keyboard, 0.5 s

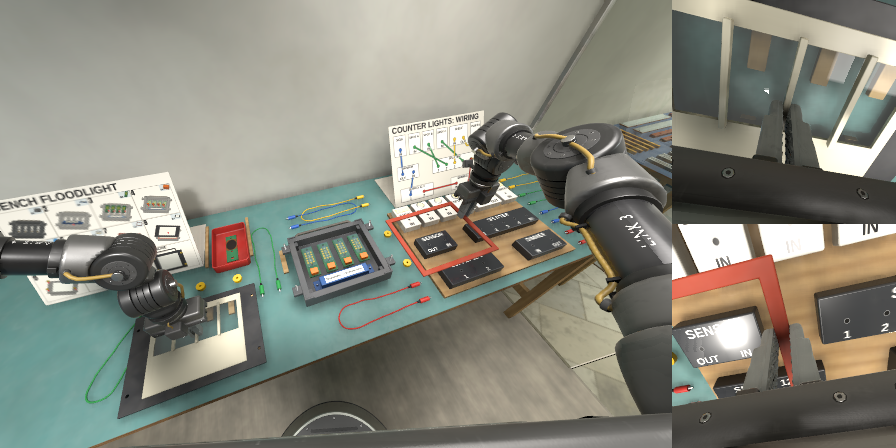R 413 558 557, 0 100 0, 94 0 35, 13. L -357 642 217, 0 100 0, 94 0 34, 5. Base. Camera 1532, 0 74 67, 100 0 0

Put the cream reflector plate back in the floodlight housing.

R> x13 L> d10 r63 w7 x5
